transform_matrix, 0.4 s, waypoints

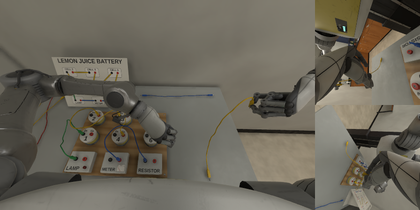R 377 -319 296, 40 69 -61, -91 38 -16, 0, tips 18 40 122, 19 61 123, 7 49 68, -11 47 61. L 297 -39 195, 21 -58 -78, 84 51 -15, 13, tips 16 -30 122, 18 -71 124, 7 -47 80, -11 -43 72. Base. Camera 127 1 616, 59 2 -81, 4 -100 0
right matrix: -0.124 -0.910 0.396 0.377 -0.615 0.384 0.688 -0.319 -0.778 -0.159 -0.608 0.296; gripper: 0.000; thumb: 0.018 0.040 0.122; index: 0.019 0.061 0.123; middle: 0.007 0.049 0.068; ring: -0.011 0.047 0.061
left matrix: -0.491 0.844 0.214 0.297 0.628 0.514 -0.584 -0.039 -0.603 -0.152 -0.783 0.195; gripper: 0.013; thumb: 0.016 -0.030 0.122; index: 0.018 -0.071 0.124; middle: 0.007 -0.047 0.080; ring: -0.011 -0.043 0.072
base: 0.000 0.000 0.000

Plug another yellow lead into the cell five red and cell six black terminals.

right matrix: -0.286 -0.832 0.476 0.343 -0.458 0.555 0.694 -0.330 -0.842 -0.020 -0.540 0.336; thumb: 0.017 0.047 0.119; index: 0.020 0.054 0.120; ring: -0.011 0.046 0.061
left matrix: -0.496 0.842 0.212 0.280 0.628 0.517 -0.582 -0.109 -0.600 -0.156 -0.785 0.175; thumb: 0.017 -0.030 0.122
